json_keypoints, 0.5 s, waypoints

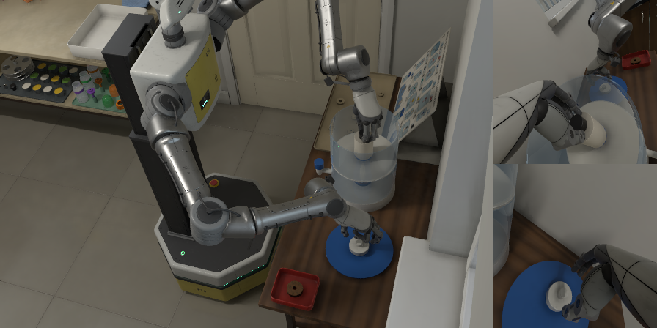R 698 -294 850, 2 0 -100, 100 0 2, 65, tips 12 10 134, 25 91 135, 7 92 136, -11 44 72. L 657 -44 1034, -1 1 -100, -62 78 1, 26, tips 15 -27 134, 26 -69 136, 7 -69 135, -11 -46 61. Base. Camera 866 -1249 2382, -30 57 -76, 94 32 -13
{"right": {"points": [695.3, -294.0, 969.8, 655.1, -293.8, 849.0, 740.4, -293.6, 850.7], "thumb": [11.9, 10.0, 133.9], "index": [25.5, 91.3, 135.5], "middle": [6.7, 91.8, 135.7], "ring": [-10.8, 43.7, 71.5]}, "left": {"points": [657.5, -44.8, 1153.7, 642.6, -26.1, 1033.9, 671.0, -61.8, 1033.4], "thumb": [14.7, -27.0, 134.1], "index": [26.0, -68.8, 135.6], "middle": [6.8, -69.1, 135.3], "ring": [-10.7, -45.8, 61.0]}, "base": [0.0, 0.0, 0.000]}

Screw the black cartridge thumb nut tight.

{"right": {"points": [695.7, -293.5, 970.1, 655.4, -293.3, 849.2, 740.9, -293.0, 851.0], "thumb": [12.0, 9.5, 133.8], "index": [25.4, 91.0, 135.5], "middle": [6.6, 92.5, 135.7], "ring": [-10.8, 43.7, 71.6]}, "left": {"points": [658.4, -42.8, 1153.6, 658.4, -27.6, 1033.6, 657.1, -57.8, 1033.6], "thumb": [13.7, -32.7, 132.9], "index": [24.6, -63.6, 134.3], "middle": [6.7, -65.5, 134.0], "ring": [-10.7, -45.9, 60.9]}, "base": [0.0, 0.1, 0.000]}
